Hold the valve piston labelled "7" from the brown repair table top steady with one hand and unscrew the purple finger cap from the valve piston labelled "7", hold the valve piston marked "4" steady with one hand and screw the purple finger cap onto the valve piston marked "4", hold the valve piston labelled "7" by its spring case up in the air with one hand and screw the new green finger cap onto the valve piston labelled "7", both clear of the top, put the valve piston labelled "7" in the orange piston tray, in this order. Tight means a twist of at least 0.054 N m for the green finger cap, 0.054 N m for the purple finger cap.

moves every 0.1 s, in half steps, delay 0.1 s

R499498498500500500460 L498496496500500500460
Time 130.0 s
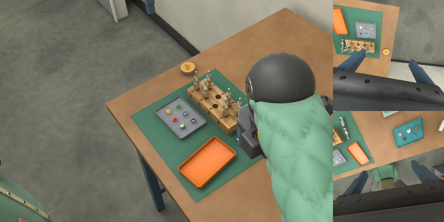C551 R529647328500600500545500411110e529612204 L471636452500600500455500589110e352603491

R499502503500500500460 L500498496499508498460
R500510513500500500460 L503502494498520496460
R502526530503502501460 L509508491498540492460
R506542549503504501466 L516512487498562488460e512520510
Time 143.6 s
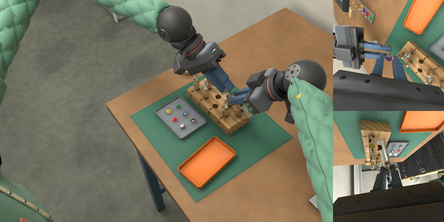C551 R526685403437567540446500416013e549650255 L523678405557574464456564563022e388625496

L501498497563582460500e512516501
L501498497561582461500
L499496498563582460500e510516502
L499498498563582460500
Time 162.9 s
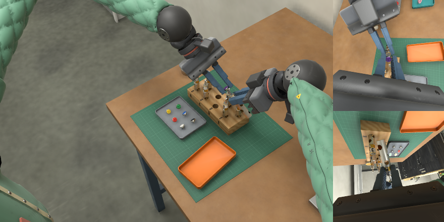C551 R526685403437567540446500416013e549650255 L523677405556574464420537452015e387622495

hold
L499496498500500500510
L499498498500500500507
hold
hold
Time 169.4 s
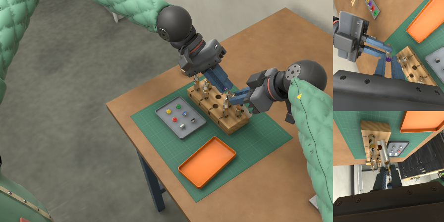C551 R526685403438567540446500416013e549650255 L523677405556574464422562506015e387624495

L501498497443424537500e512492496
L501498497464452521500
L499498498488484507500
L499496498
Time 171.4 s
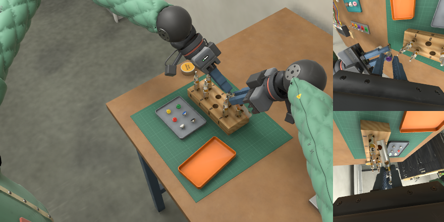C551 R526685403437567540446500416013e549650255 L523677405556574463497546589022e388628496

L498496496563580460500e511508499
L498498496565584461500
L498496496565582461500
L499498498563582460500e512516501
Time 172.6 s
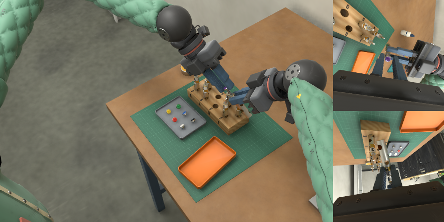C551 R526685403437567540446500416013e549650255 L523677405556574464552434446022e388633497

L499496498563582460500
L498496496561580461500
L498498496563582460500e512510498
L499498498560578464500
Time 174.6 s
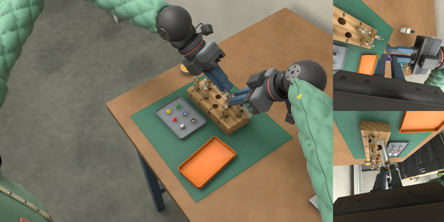C551 R526685403437567540446500416013e549650255 L523678405556574464567433467015e388632497

L500496496437418540500
L500498496436416538500e512496496
L500496496438418537500
L498496496437418540500
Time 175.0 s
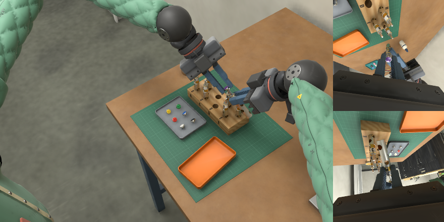C551 R526685403437567540446500416013e549650255 L523677405556574464581459542015e388630497

L501496497437418540500e511500499
L501496497436416538500
L500496496438418537500e508496498
L500496496438420537500
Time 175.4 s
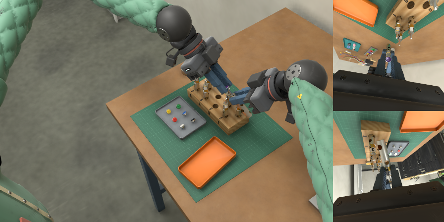C551 R526685403437567540446500416013e549650255 L523678405556574464542512590015e388629496

L501496497437420540500e512494496
L501496497437418540500
L501496497439416539500e510494497
L501496497436416538500
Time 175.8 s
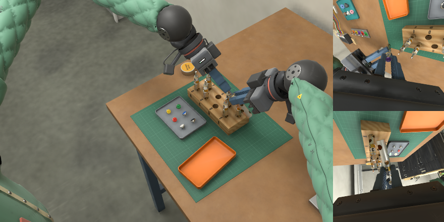C551 R526685403437567540446500416013e549650255 L523677405556575464475556579015e388627496

L501496497436418538500e508496498
L499496498436418538500
L499496498437418540500e511490494
L499498498437416540500
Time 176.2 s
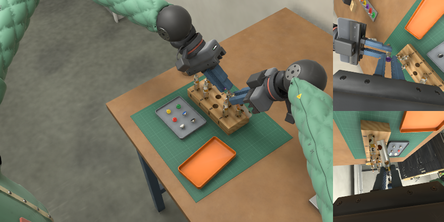C551 R526685403437567540446500416013e549650255 L522677405556574463425564516015e387624495

L501496497439416539500
L501496497443422537500e513492495
L497496499464452521500
L496492500488484507500
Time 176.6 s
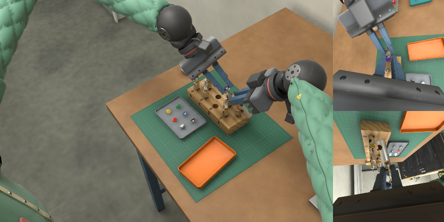C551 R526685403437567540446500416013e549650255 L523677405556574464420538454015e387622495

L496492500
L496492500
hold
hold
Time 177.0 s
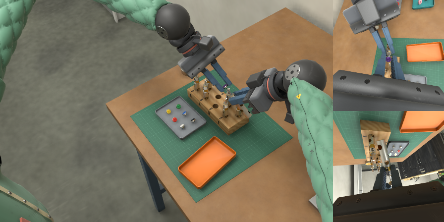C551 R526685403437567540446500416013e549650255 L522676406556574464420537453015e386622495

hold
L494492501
L488486507502498504500
R502504495501496493500 L477486521504496512500
R504512491501490486500 L469490536508494520500
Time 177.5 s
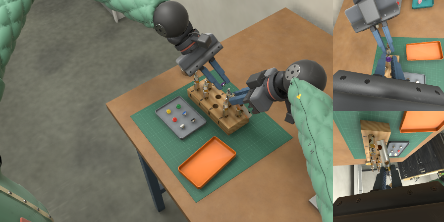C551 R526685403438568539447501415013e549650255 L519675408554577465420535452015e383621495

R509526486501482472500 L466500552515492533500e505476493
R515540481502474461500 L463512563518488543500e518466486
R520548478502466452500 L462516565520486546500e526466484
R522552477500460448500 L459518569522486547500e532468483
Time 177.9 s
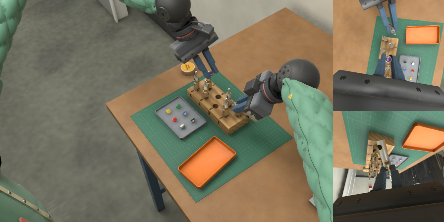C551 R529694399452583530466514407013e549646256 L512677422533592479416518448015e383615493

R522552477495458448500 L461516568526486545500
R523552474492456450500e496472536 L464518564525486543500
R524550476489456454500e495472539 L471522547519488533500
R524548476486456456500 L478528532514492522500
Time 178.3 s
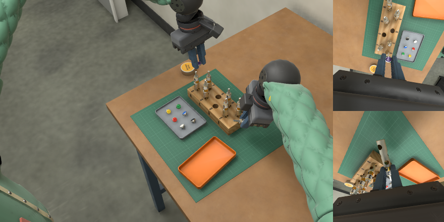C551 R535706395478597513504514401013e548639262 L504682435505600496419502442015e388609490

R518544479485460463500 L489524517508496511500
R513542482486466469500 L496518505
R510534488492478480500 L499510498
R505526493497490490500
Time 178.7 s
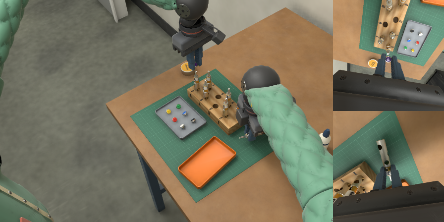C551 R538716392499600501530501405013e547636267 L503686438500600500420500440015e389610490

R502518495498496496500
R498510496500498500519
hold
hold
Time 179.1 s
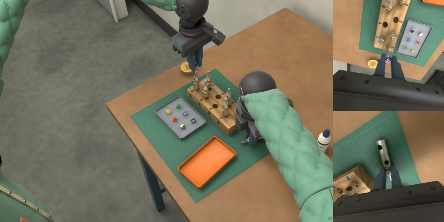C551 R538719391500600500532500405023e547637267 L503686438500600500420500440015e389610490

hold
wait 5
R500496496
hold
R499496498
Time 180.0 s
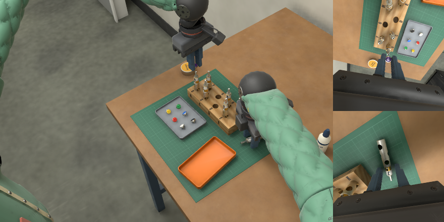C551 R539719391500600500532500405032e547637267 L503686438500600500420500440015e389610490

hold
R499496498
R499488498
R499478498
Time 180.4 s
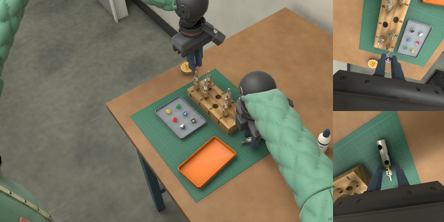C551 R539718391500600500532500405032e547637267 L503686438500600500420500440015e389610490

R496460500503500496500
R491442505504498495494e495474507
R481426515509494491500
R473416526514492484500
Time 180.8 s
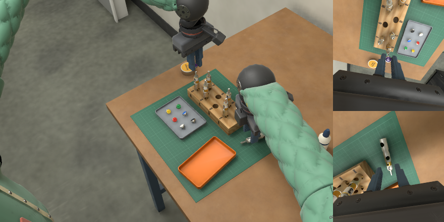C551 R537709392503600503533502406026e546630266 L503686438500600500420500440015e389610490

R465414532518490479500
R461416537521488475500
R455426544524486472500e487458523
R449442549524486469500
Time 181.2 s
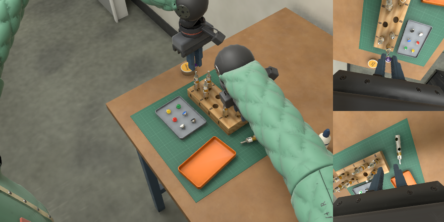C551 R530691400519597517542508410026e543620268 L503686438500600500420500440015e389610490

R444458552525484466500
R438468558527484461500
R436476559528484458500
R437482556528484458500
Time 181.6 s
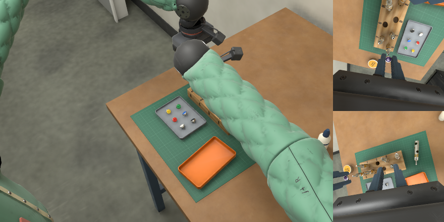C551 R517683413541583538555511417026e540612279 L503686438500600500420500440015e390610490

R441496551524486460500
R443516550521488459500
R448538548521490462500
R451554544518492466500
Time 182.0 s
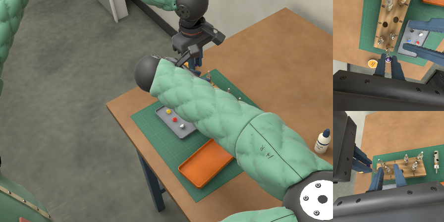C551 R505685425558560555566506425026e536613296 L503686438500600500420500440015e390610490

R469552536516494474500
R483544532512496480500e488536563
R498526522505498488500e493524538
R502512512e497518520
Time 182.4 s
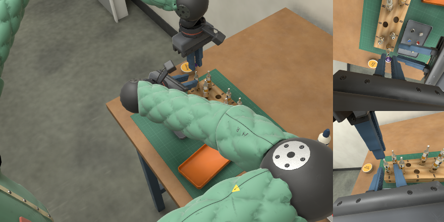C551 R499696434565543563569501428026e534619309 L503686438500600500420500440015e390610490

hold
hold
hold
R505502504
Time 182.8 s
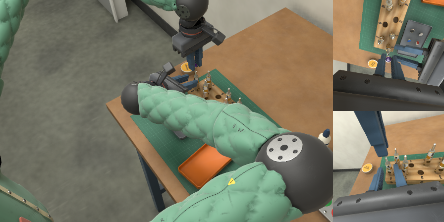C551 R500697435565543563569500428026e533620310 L503686438500600500420500440015e390610490

R512506510502500499500
R516510514
R519512515
R515508515
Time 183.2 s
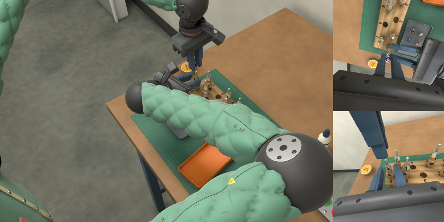C551 R503700438565542563569500428026e534622311 L503686438500600500420500440015e390610490

R510504511
R504500503
hold
R500496496500500500474
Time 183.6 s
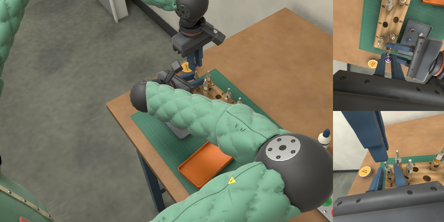C551 R505701440565542563569500428026e534623311 L503686438500600500420500440015e390610490

hold
hold
hold
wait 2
L499502498
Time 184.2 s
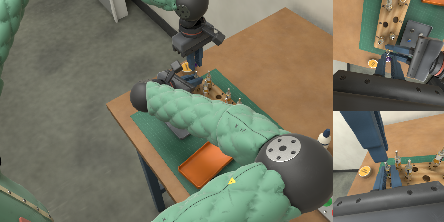C551 R505701439565542563569500428013e534623311 L503686438500600500420500440015e390610490

L499508498
L499514498501500502500
L499516498
L499512498e513506500
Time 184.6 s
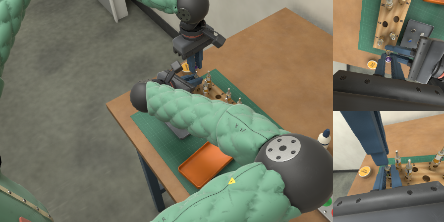C551 R505701439565542563569500428013e534623311 L503690438499600500420499440015e391611490

L498508496
L498504496502500499500
L498504496
hold
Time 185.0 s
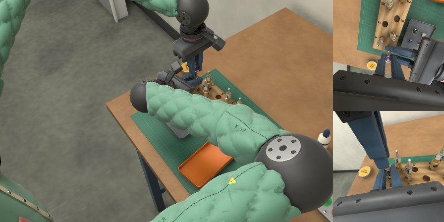C551 R505701439566542563569500428013e534623311 L503691438500600501420501440015e391611490

L499506498498508501500
L499506498498546501500
L499504498500586500500e510524506
L499502498500606500500
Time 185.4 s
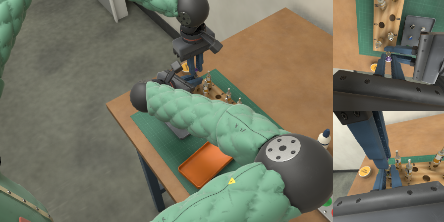C551 R505701439565542563569500428013e534623311 L503691438500600500404500471015e391613491

L501502497500610500500e512526505
L501502497501612502500
L501502497501612502500e512526505
L499502498500612500500
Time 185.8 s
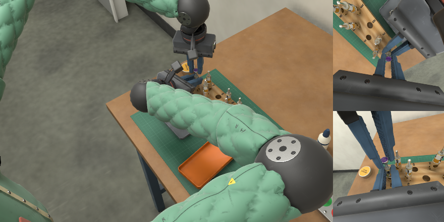C551 R505701439565542563569500428013e534623311 L503691438500600501413499550015e392617492

L499502498500614500500e508528507
L498502496500614500500e509522504
L500502496500610500500
L500502496501612502500e512526505
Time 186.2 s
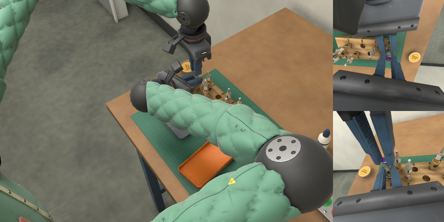C551 R505701439565542563569500428013e534623311 L503691438500600501478499598015e391621493

L500502496499614503500e511520503
L500502496498612501500
L498502496500610500500e509526504
L498502496500612500500e511522503
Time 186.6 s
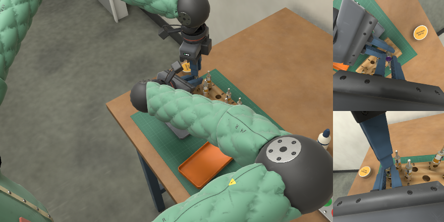C551 R505701439565542563569500428013e534623311 L503691438500600501558500581015e392624494

L498502496500612500500
L498502496500610500500e508520503
L498502496498610501500
L498502496498612501500e510520502
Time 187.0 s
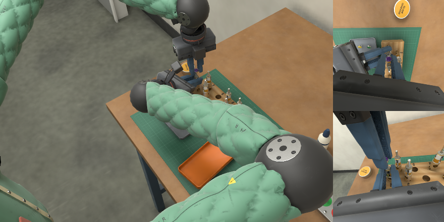C551 R505701439565542563569500428013e534623311 L503691438500600500599500511015e392627495

L498502496500610500500
L497502495500612500500e508520503
L498502496500612500500
L496502497500612500500e507518501
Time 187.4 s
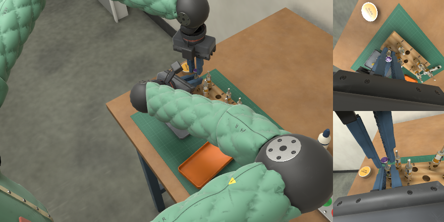C551 R505701439565542563569500428013e534623311 L503691438500600501575500434015e392630496

L496502497498614501500
L496502497499610503500e508520503
L498502496501602502500
L498500496500564500500
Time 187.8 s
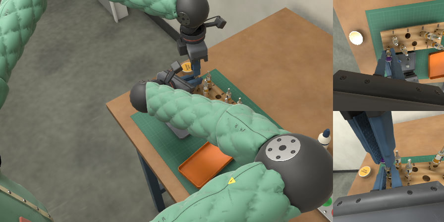C551 R505701439565542563569500428013e534623311 L503691438500600501504501400015e392633496

L498496496500526500500
L498494496
L498490496e506500499
Le504496498
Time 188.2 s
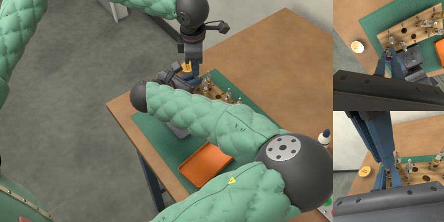C551 R505700439566542563569500428013e534623311 L503691438500600501493501400015e392633496

hold
hold
hold
L499496498500500500504
L499498498500500500510
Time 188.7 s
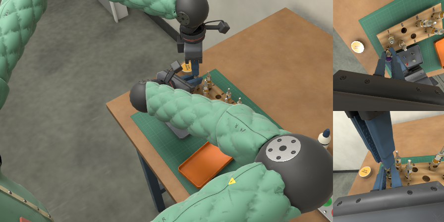C551 R505700439566542563569500428013e534623311 L503691438500600501493501400015e392632496

L498498496500500500507
L498498496500492500500
L499498498500454500500
L501500497500412500500e506496499
